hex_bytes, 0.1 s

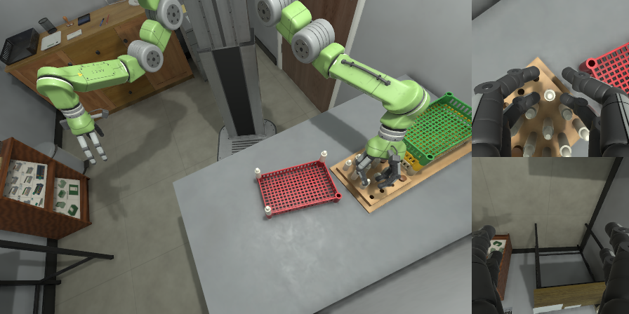R -632 574 429, -17 96 -24, 49 -13 -86, 126, tips 18 -74 147, 18 74 147, -18 74 147, -18 -74 147. L 304 685 268, -15 87 -47, -96 -1 28, 26, tips 18 21 146, 18 -21 147, -18 -21 147, -18 21 146. Base. Camera 807, -16 86 49, 98 18 0

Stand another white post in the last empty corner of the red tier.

800800800800800800000800800800800800800800800800800800800804800803800800800CA8800800800800800800800800800800800800800800800
